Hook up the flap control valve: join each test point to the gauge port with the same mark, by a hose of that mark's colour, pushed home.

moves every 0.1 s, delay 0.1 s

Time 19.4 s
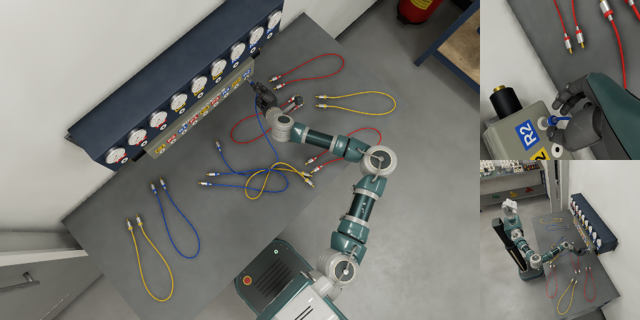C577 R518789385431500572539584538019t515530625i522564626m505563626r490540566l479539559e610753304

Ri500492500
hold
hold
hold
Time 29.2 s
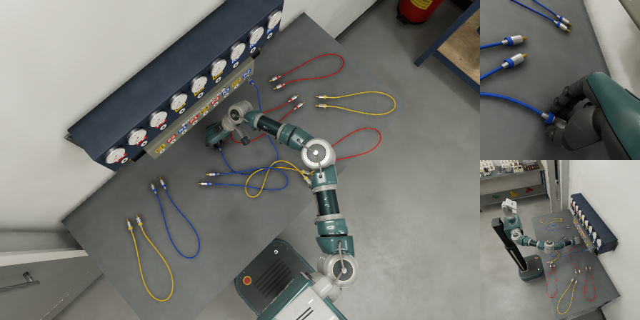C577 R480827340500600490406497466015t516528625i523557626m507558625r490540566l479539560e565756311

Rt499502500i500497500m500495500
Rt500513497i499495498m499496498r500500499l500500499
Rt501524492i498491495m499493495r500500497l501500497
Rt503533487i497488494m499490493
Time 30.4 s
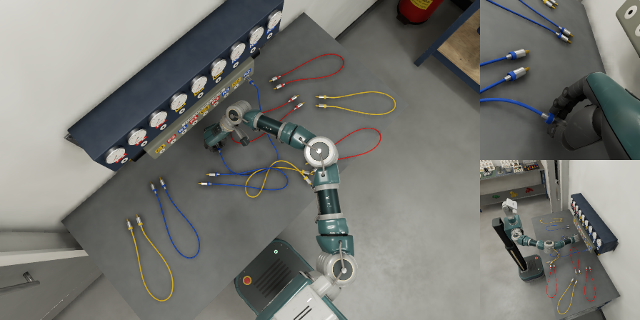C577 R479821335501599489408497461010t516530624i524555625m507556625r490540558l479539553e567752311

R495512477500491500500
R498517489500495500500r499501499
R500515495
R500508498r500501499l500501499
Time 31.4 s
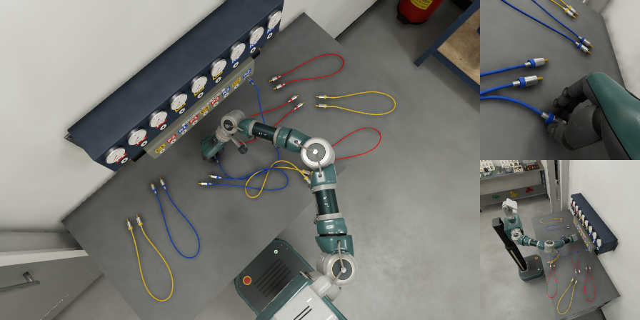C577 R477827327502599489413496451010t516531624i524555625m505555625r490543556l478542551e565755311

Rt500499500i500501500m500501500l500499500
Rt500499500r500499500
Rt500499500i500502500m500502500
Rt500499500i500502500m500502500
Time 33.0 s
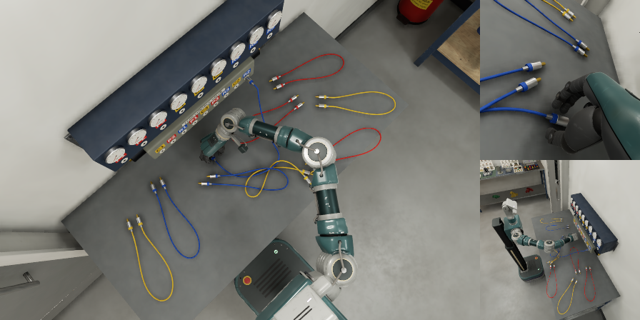C577 R477823327502599489413496451029t515524625i524568626m507569625r491540566l479539559e566753311

R494479509
R495486506
hold
hold
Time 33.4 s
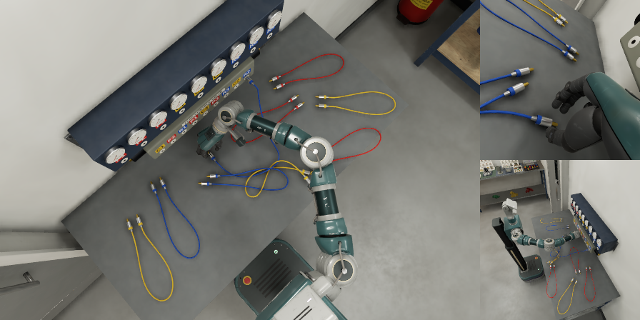C577 R475815330502599489413496451028t515526625i524568626m507569625r491540566l479539559e563750310

hold
hold
R503489496e502493500
R507478492e509485500
R516469482
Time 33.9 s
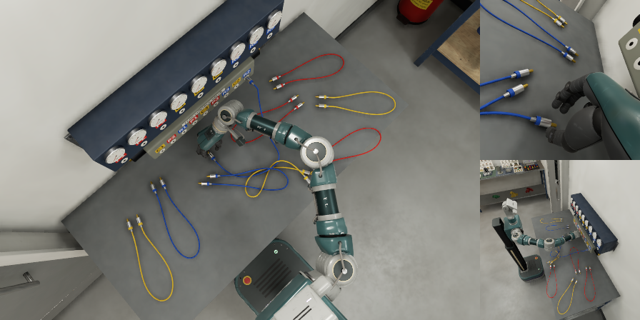C577 R476812330502599489413496451028t515526625i524568626m507569625r491540566l479539559e563749310

R525471472
R533476464
R535484462
R533490463
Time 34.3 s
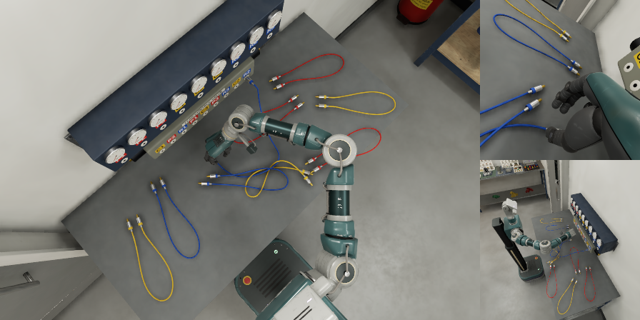C577 R486802319502599490413496451028t515526625i524568626m507569625r491540566l479539559e577741310

R529494467
R523496474
R517498481
R509499489
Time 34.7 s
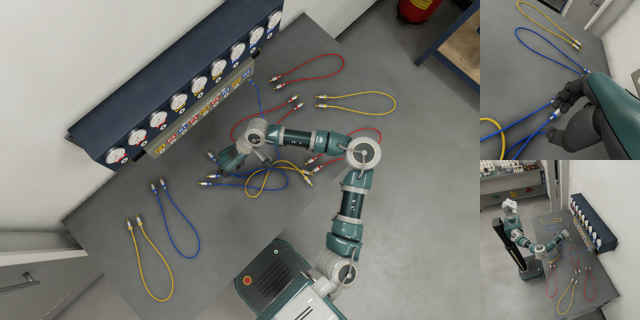C577 R497799308501599490413496451028t515526625i524568626m507569625r491540566l479539559e593739307

hold
hold
hold
R500498498
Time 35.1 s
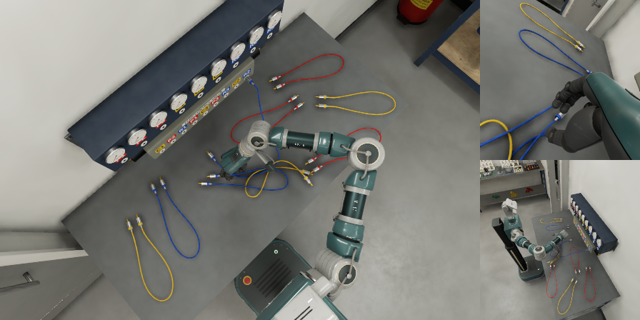C577 R499799306502599489413496451028t515526625i524568626m507569625r491540566l479539559e596739307

R500493498e500492500
R500485498e500484500
R500477498e500477500
R500472498e500476500
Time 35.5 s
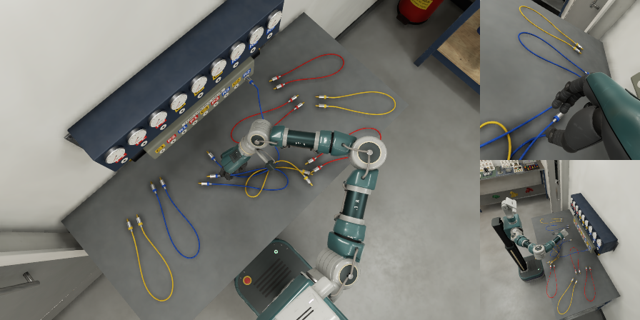C577 R499795306502599489413496451028t515526625i524568626m507569625r491540566l479539559e596736307

R500469499e500474500
R500471499e500475500
R500474499e500476500
R500477498e500478500
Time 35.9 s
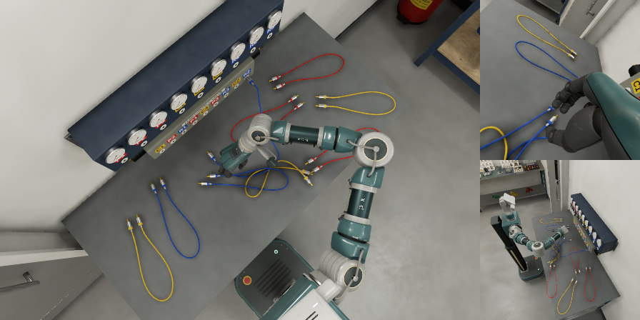C577 R499784306502599489413496451028t515526625i524568626m507569625r491540566l479539559e596726307

R500479498e500479500
R500479498e500480500
R500479499e500481500
R500481499e500482500
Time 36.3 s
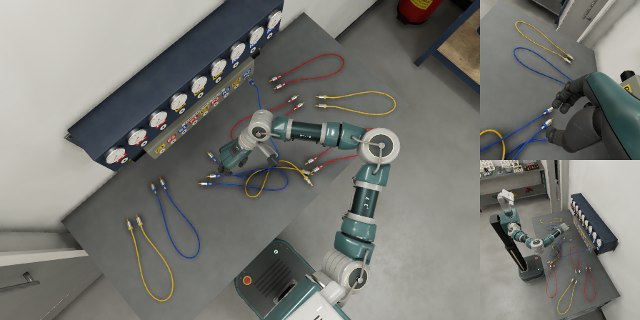C577 R499775306502599489413496451028t515526625i524568626m507569625r491540566l479539559e596717307

R500482498e500483501
R500485498e500482501
hold
hold
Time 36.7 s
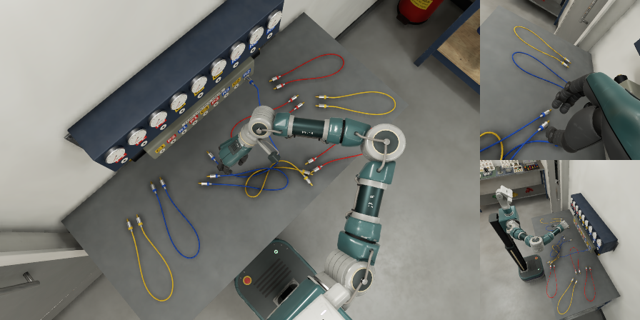C577 R499769306502599489413496451028t515526625i524568626m507569625r491540566l479539559e596709307

hold
hold
hold
hold
R503502495500493500500t500503500i500498500m500499500
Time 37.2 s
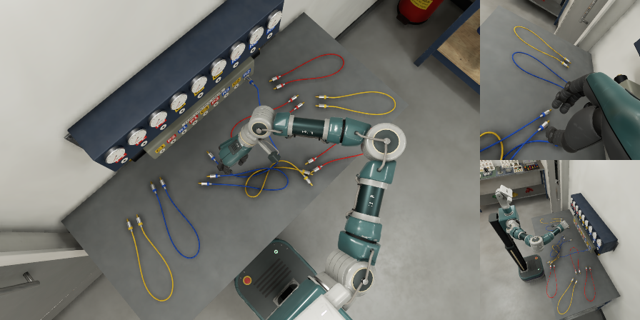C577 R499769306502599489413496451028t515526625i524568626m507569625r491540566l479539559e596708307

R505506492500485500500t500511498i499494499m499495499r499500499l500500499
R501512494500477500500t500504499i500498499m500498499r499500500l501500500
R496516500500472500500t500498500i501500500m500499500
R492518503500469500500i501502501l500500501
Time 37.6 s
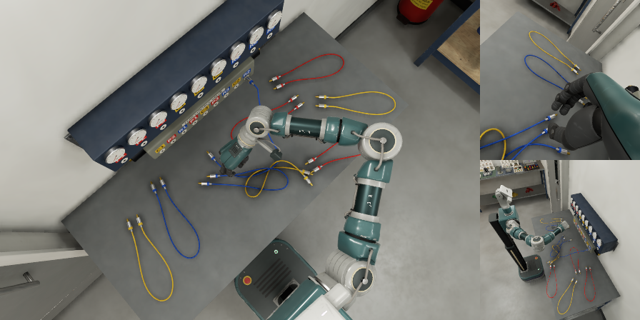C577 R500771304504599490423496437017t515533624i523564625m506565625r490540565l479539559e592710308

R491516505500469500500
R492514504500469500500
R493513505501469500500
R493512504501468500500
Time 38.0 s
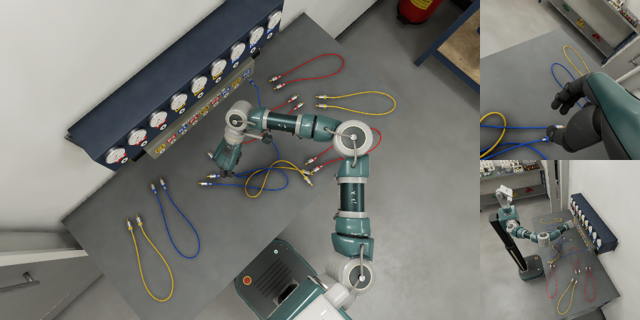C577 R497778307508599492456496410024t515527624i524566626m506566625r490540566l478539560e576714310

R492511505501468500500
R492511504500469500500e455507495
R493510504500469500500
R494510504500469500500
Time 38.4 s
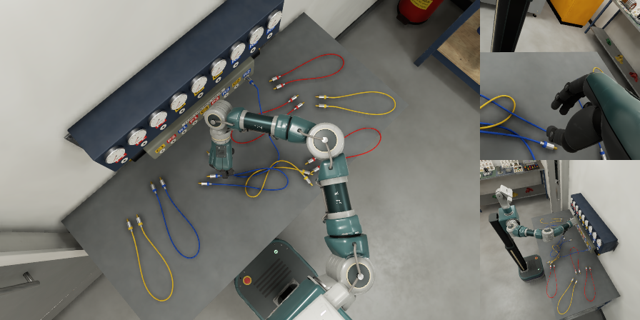C577 R494783309510599496498496400024t515527624i524566626m506566625r490540566l478539560e559717310

R493510504501469500500
R493511504501469500500
R493510504501468500500
R494510504500468499500
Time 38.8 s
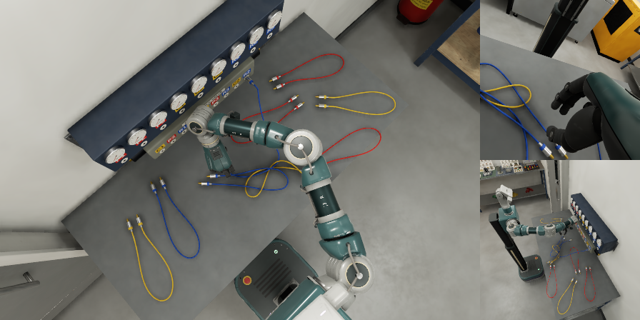C577 R491788312510599501540496409024t515527624i524566626m506566625r490540566l478539560e545720306

R494510503500469499500
R494511503501469500500
R494510504501469500500
R494510504501469500500
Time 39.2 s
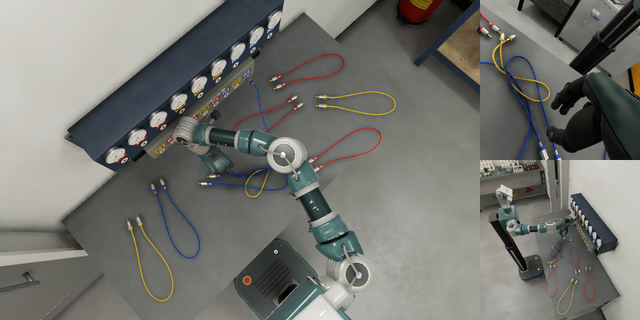C577 R488792314510599505575496434024t515527624i524566626m506566625r490540566l478539560e536722302

R494510504500469500500e487498492
R493511504500468500500
R493511505500468500500
R493512504501469500500
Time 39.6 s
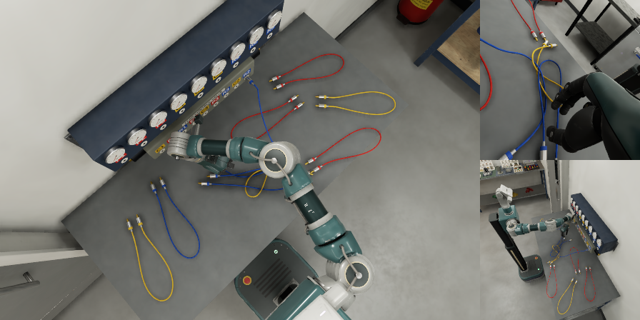C577 R486796317507599509596496472024t515527624i524566626m506566625r490540566l478539560e531721299

R494512505501469500500
R494513505500469500500
R493514506500469500500
R493516506500469500500
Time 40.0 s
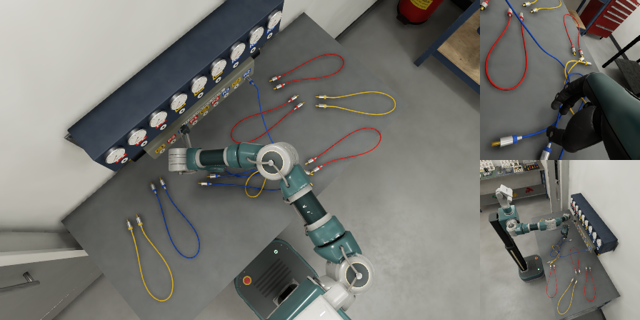C577 R483802319502599511599496516024t515527624i524566626m506566625r490540566l478539560e530720298

R492517506500469500500
R492519506500473500500
R493520506501478500500
R494522505501488500500e501519501
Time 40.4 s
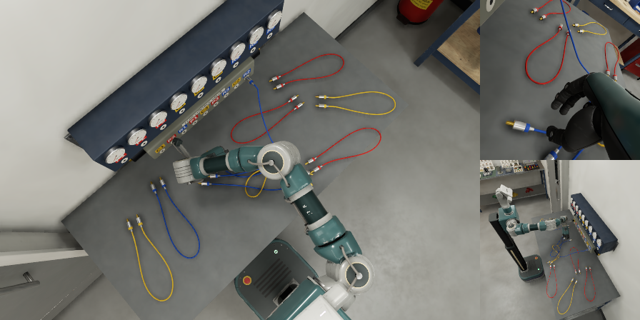C577 R479809322498599511584496554024t515527624i524566626m506566625r490540566l478539560e530721299

R495520503
R498514501500500501500
hold
hold
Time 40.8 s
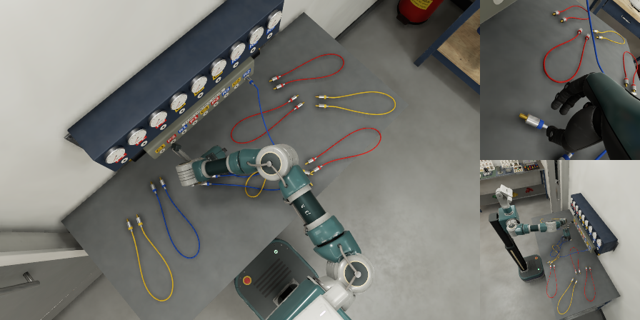C577 R477817324497599511577496563024t515527624i524566626m506566625r490540566l478539560e530727299

hold
hold
R496506504500498500500
R492513508500497499500
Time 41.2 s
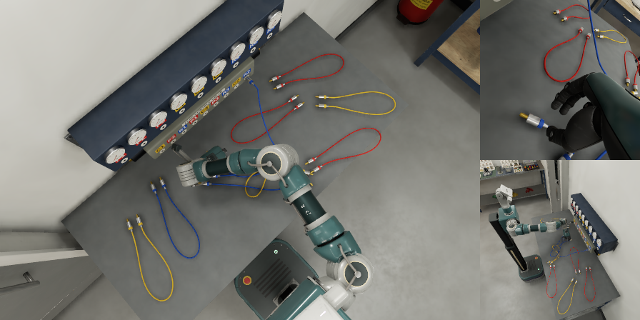C577 R478817324496599511577496563024t515527624i524566626m506566625r490540566l478539560e530727299

R492519509500497499500
R495519505500498500500e494521495
R498517502e498520497
R500515499e501520498
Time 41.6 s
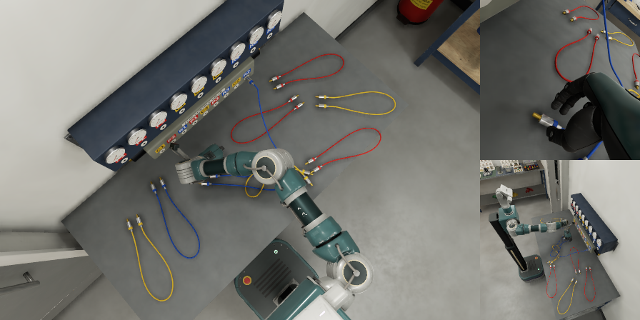C577 R475823327497599510575496566024t515527624i524566626m506566625r490540566l478539560e527733297

R500512499e499515497
R500509499e501514498
R501507499
hold
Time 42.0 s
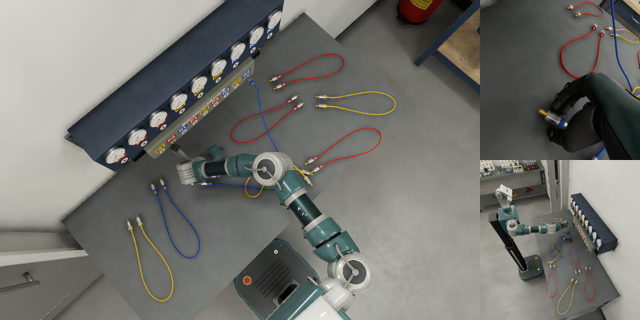C577 R474827328496599510575496566023t515528624i524566626m506566625r490540566l478539560e528738296

hold
Rt501502501i500496500m500498501
Rt501504501i500494500m500496501
Ri500493499m500495500
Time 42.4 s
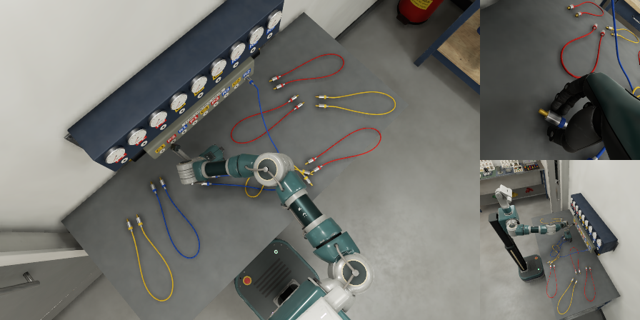C577 R474827328495599510575497566022t514528624i524564626m506565625r490540566l478539560e528739297

Rt501506500i499493500m500494500
Rt501507500i499494500m500494500
Rt501507500i500495500m500495500
R503508499t501504499i500498499m500499499
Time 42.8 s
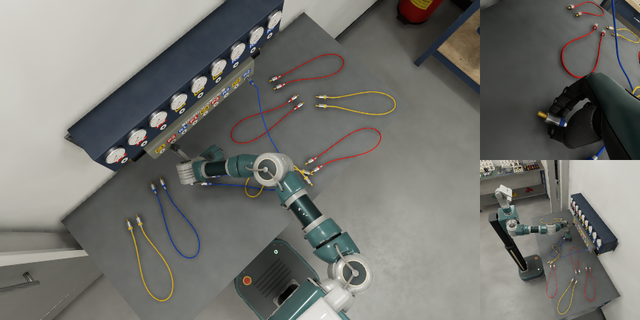C577 R474827328495599510575497567013t514530625i524557626m506559626r490540566l478539560e528739297

Rt502514495i499494497m500495497r500500499l501500499
Rt503524491i497489495m499491495r500500497l501500497
Rt504531487i497486494m499487494
R503506499r500500497l501500497
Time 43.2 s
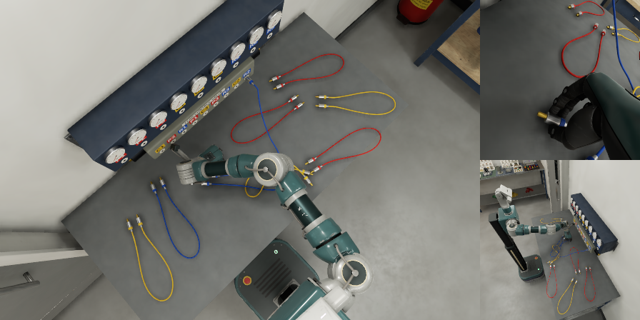C577 R474827327495599510575497567011t514531624i524556625m506558625r490540564l479539558e528739297

R504500499t504529488r500500497l501500498
R504491499l501500498
R504478498r500500497l500500498
R503465496
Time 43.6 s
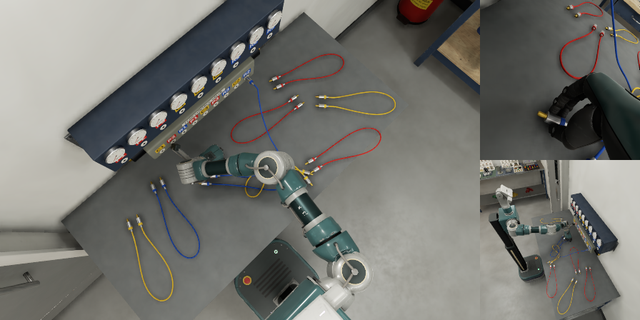C577 R475826328496599510575497566010t514532624i524556625m507558625r490540561l479539555e529738297

R505453492498500502500t504528489r500501497l500500498
R508445491495500506500
R511440491491500510500r500501498l500501498
R513440490488500512500
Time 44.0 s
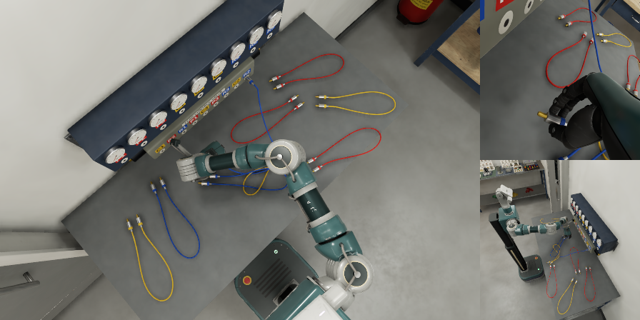C577 R477807325491599506575503566010t514532624i524556625m507558625r490540558l479540553e536726302

R513442490486500513500
R512443489486500514500t505528489i497486494m499487493r500501499l500501499
R511445490486500515500
R511446490486500515500
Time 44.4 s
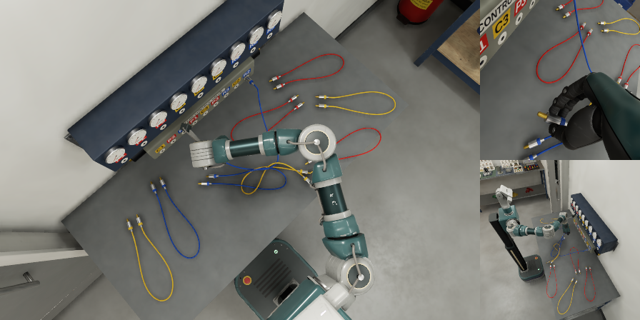C577 R481784321472595488572529563010t513532624i525556625m507558625r490541557l478541552e555714308

R512446490486500515500r500502499e542485502
R512444489486500515500
R511442489487500514500
R510443490489500511500
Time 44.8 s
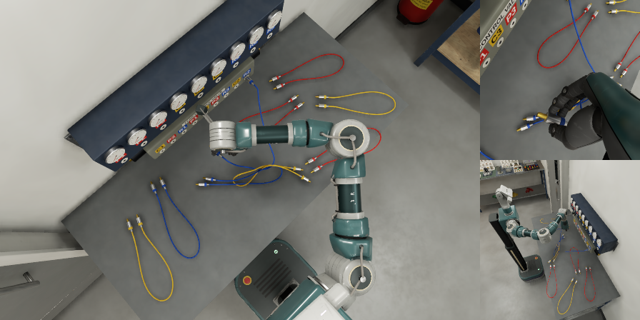C577 R485761317453584471563554555010t513532624i525555625m508558625r490543556l478541551e572708309

R507447493492500508500
R503454495495500505500
R498468500
R494480504
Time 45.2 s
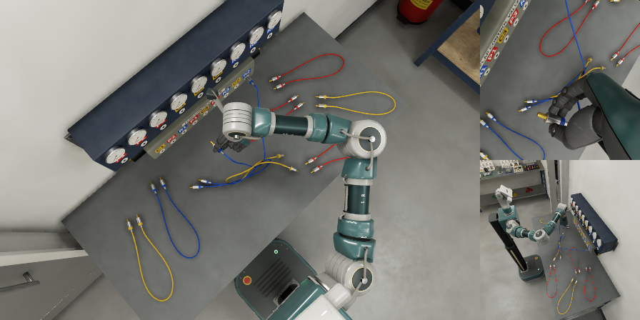C577 R487741315445575464557566549010t513532624i525555625m508559625r490543556l478541551e580704308

R494491504
Rt507528489m497486493
hold
hold
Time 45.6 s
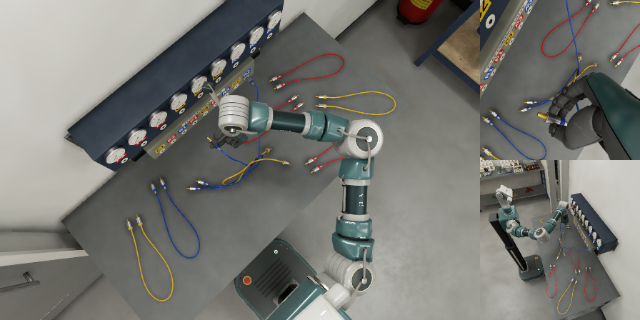C577 R486738317445575463557566549010t514532624i525556625m506559625r490543556l478541551e577702308

hold
hold
hold
B500496500
B500491500
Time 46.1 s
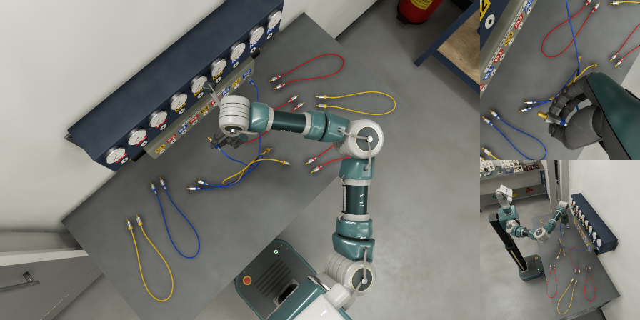C577 R486738317445575463557566549010t514532624i525556625m505558625r490543556l478541551e578702308

B500483500
B500477500
B500470500
B500464500
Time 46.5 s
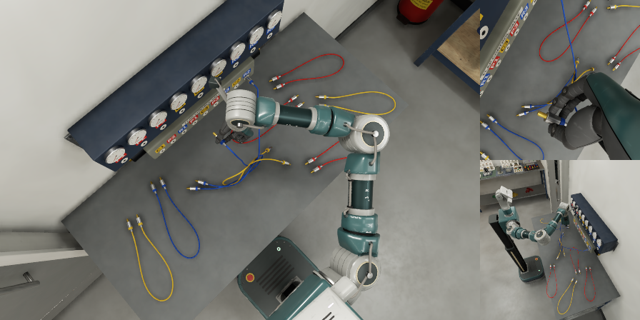C577 R491738321445575463557566549010t514532624i525556625m505558625r490543556l478541551e582702312

B500459500
B500454500
B500451500
B500448500
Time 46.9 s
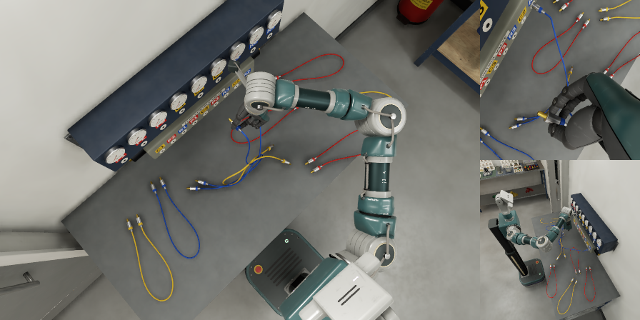C577 R503738333445575463557566549010t515532624i525556625m505558625r490543556l478541551e593702323

B500447500
Rt504528489i495485494 B500446500
B500446500
B500446500
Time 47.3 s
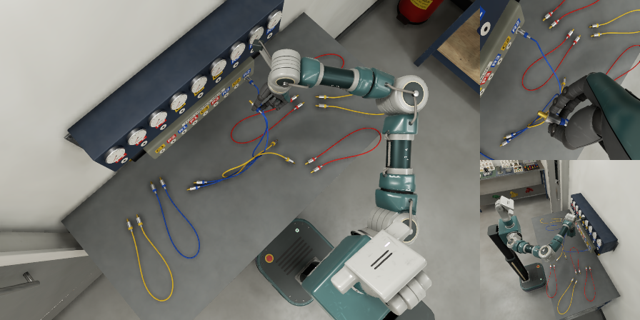C577 R520738350445575463557566549010t514532624i523557625m505558625r490543556l478541551e612702341

B500448500
B500451500
B500455500
B500459500
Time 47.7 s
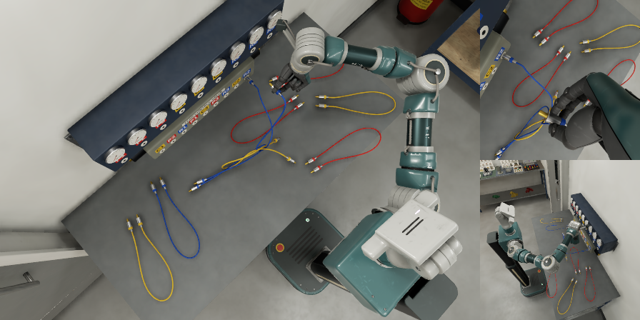C577 R535738363445575463557566549010t514532624i522557626m505558625r490543556l478541551e627702355

B500465500
B500470500
B500477500
B500483500
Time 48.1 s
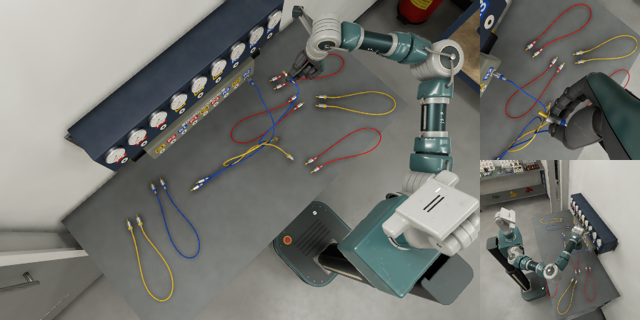C577 R543738371445575463557566549010t514532624i522557626m505557625r490543556l478541551e634702362

Rt503528489 B500490500
hold
hold
hold
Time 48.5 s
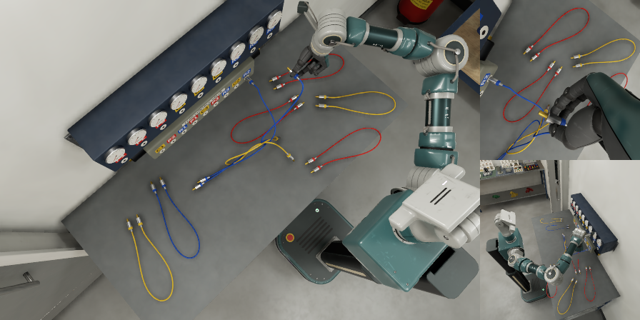C577 R546738374445575463557566549010t513532624i522557626m505558625r490543556l478541551e638702365

hold
hold
R501499499
hold
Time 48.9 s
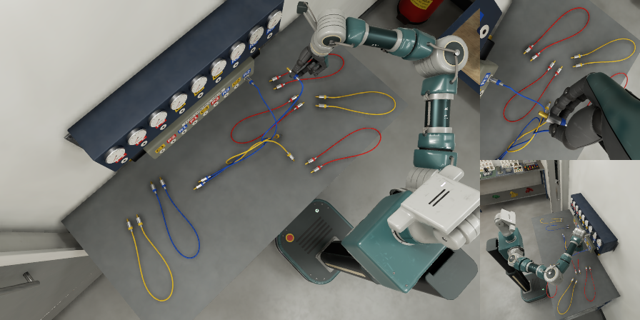C577 R546738374445575463557566549010t513532624i522557626m505558625r490543556l478541551e638702365

R499500498
R494506498
R486514500t503527490
R479520505
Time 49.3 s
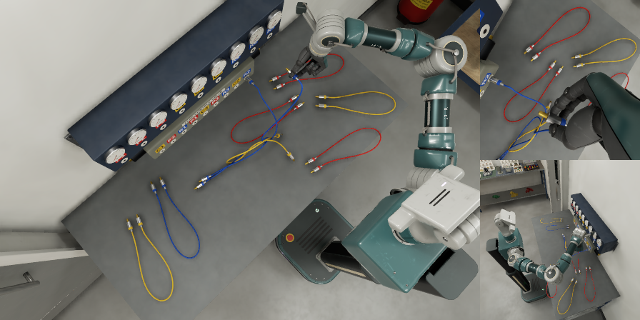C577 R544739374445575463557566549010t513532624i522556626m505558625r490543556l478541551e637703365

R475522511
R478518514
R484513513
R492506507500500501500
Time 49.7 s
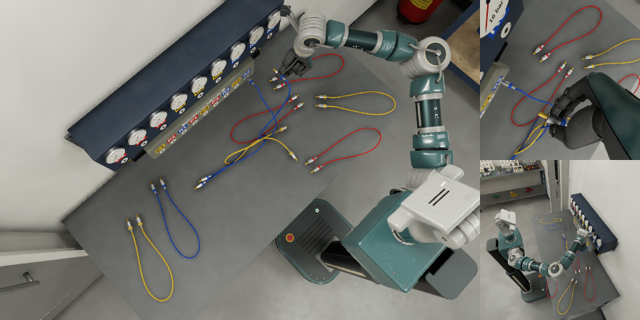C577 R535747379445575463557566549010t513532624i522556625m505558625r490543556l478541551e629706366

R497502502
hold
hold
hold
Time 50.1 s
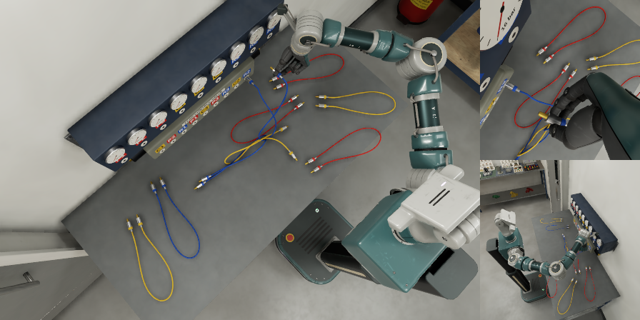C577 R534749380445575463557566549010t513532624i522556625m505558625r490543556l478541551e627707366

R500499498
hold
R500498497
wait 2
Rt502527489
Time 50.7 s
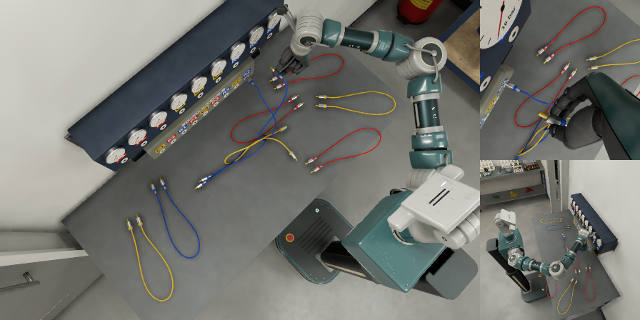C577 R534748380445575463557566549010t513532624i522556625m505558625r490543556l478541551e627706366

hold
hold
hold
R493500505501505499500
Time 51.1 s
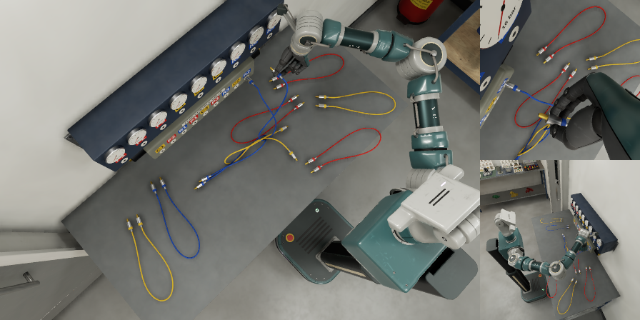C577 R534748380445575463557566549010t511532624i522555625m505558625r490543556l478541551e627706366

R486499512503509498500
R480500518503509497500
R478499520503508497500
R479500520
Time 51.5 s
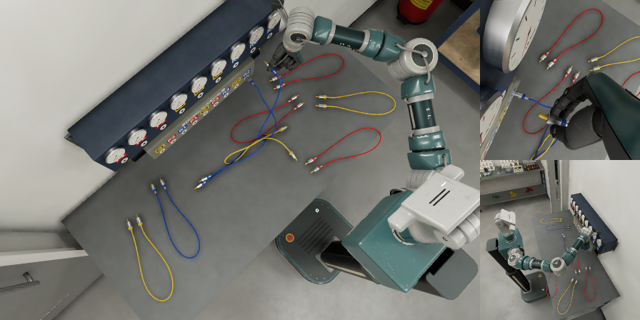C577 R528748386444577471563563545010t511532624i522555625m505558625r490543556l478541551e620706365

R481499519
R486500514
R490499509
R494499505
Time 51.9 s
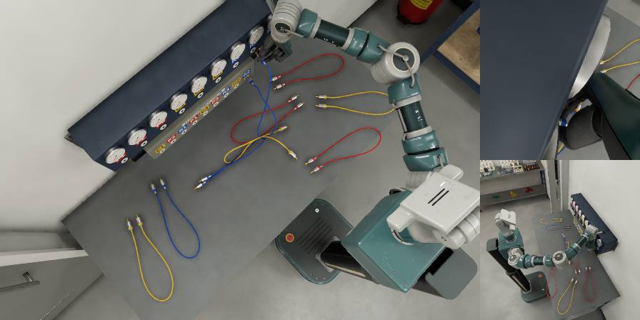C577 R521749393444578473565562544010t511532624i522555625m505558625r490543556l478541551e608706362

R495498504t505527490
R496499503
R497499501
R498499499
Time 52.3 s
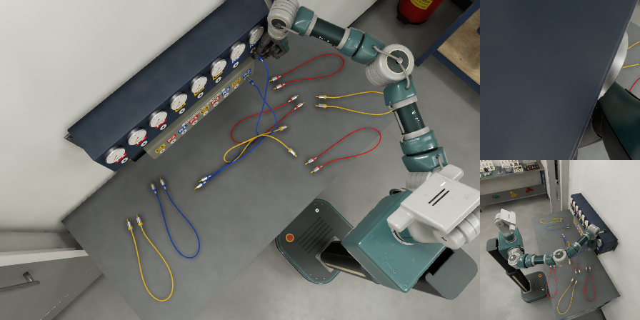C577 R519749396444578473565562544010t511532624i522556625m505558625r490543556l478541551e605706361

hold
R499499499
hold
hold
